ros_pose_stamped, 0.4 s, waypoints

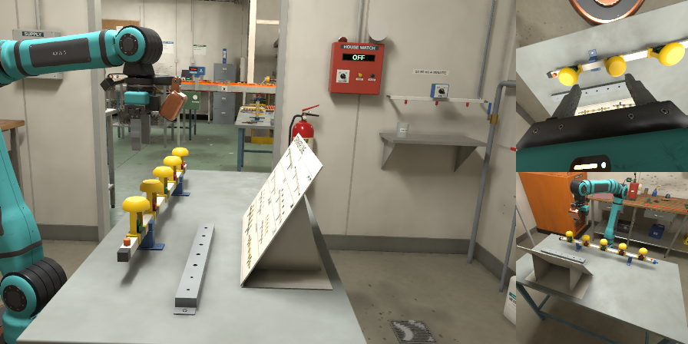R 421 -45 257, 0 -1 -100, -19 98 -1, 80. Camera 865 -1007 446, -16 96 -24, 98 17 4
pose: {position: {x: 0.4207, y: -0.0454, z: 0.2571}, orientation: {x: -0.093, y: 0.996, z: -0.004, w: 0.001}}
gripper: {position: 0.0799}

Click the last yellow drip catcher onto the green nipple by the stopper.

pose: {position: {x: 0.4185, y: -0.0379, z: 0.2521}, orientation: {x: -0.093, y: 0.996, z: 0.002, w: 0.003}}
